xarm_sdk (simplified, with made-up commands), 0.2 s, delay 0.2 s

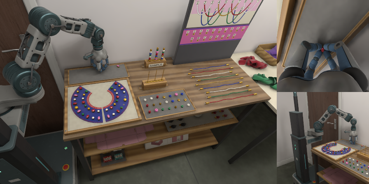R 299 -522 23, 1 0 -100, 98 -22 1, 14, tips 0 -17 157, 16 0 157, 0 16 158, -17 0 157. Base. Camera -613 -480 787, 63 -23 -74, -26 -96 7
arm.set_servo_cartesian([298.9, -522.2, 22.9, 179.6, 0.2, 77.3])
arm.set_gripper_position(72)
arm.move_thumb(0.0, -17.0, 157.2)
arm.move_index(16.5, 0.0, 157.5)
arm.move_middle(0.0, 15.6, 157.6)
arm.move_ring(-16.6, 0.0, 157.5)
base.move(0.0, 0.0, 0.0)

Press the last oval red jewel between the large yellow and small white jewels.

arm.set_servo_cartesian([288.5, -526.0, 51.3, 180.0, -0.1, 73.8])
arm.set_gripper_position(56)
arm.move_thumb(0.0, -15.7, 156.6)
arm.move_index(14.5, 0.0, 156.7)
arm.move_middle(0.0, 14.2, 156.8)
arm.move_ring(-14.9, 0.0, 156.6)
